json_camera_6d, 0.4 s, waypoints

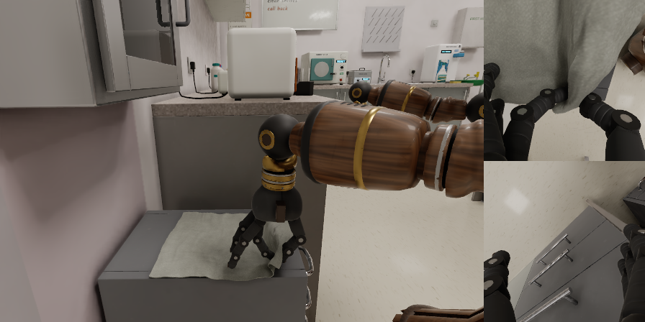R 416 -15 987, 2 96 29, -66 23 -71, 126, tips 0 -75 145, 23 74 147, 0 74 147, -23 74 147. L 63 182 515, -1 96 29, 100 1 0, 0, tips 0 16 144, 23 -78 145, 0 0 145, -23 -81 144. Camera 977, -1 -96 -29
{"right": {"position": [0.416, -0.015, 0.987], "rotation": [0.750, 0.180, -0.637, -0.662, 0.229, -0.714], "gripper": 0.126, "thumb": [0.000, -0.075, 0.145], "index": [0.023, 0.074, 0.147], "middle": [0.000, 0.074, 0.147], "ring": [-0.023, 0.074, 0.147]}, "left": {"position": [0.063, 0.182, 0.515], "rotation": [0.001, -0.292, 0.956, 1.000, 0.012, 0.002], "gripper": 0.000, "thumb": [0.000, 0.016, 0.144], "index": [0.023, -0.078, 0.145], "middle": [0.000, 0.000, 0.145], "ring": [-0.023, -0.081, 0.144]}}

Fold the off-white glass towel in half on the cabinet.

{"right": {"position": [0.417, -0.015, 0.988], "rotation": [0.750, 0.182, -0.637, -0.662, 0.228, -0.714], "gripper": 0.126, "thumb": [0.000, -0.075, 0.145], "index": [0.023, 0.074, 0.147], "middle": [0.000, 0.074, 0.147], "ring": [-0.023, 0.074, 0.147]}, "left": {"position": [0.072, 0.165, 0.507], "rotation": [0.001, -0.292, 0.957, 1.000, 0.011, 0.002], "gripper": 0.000, "thumb": [0.000, -0.002, 0.136], "index": [0.023, -0.078, 0.144], "middle": [0.000, 0.027, 0.127], "ring": [-0.023, -0.079, 0.145]}}
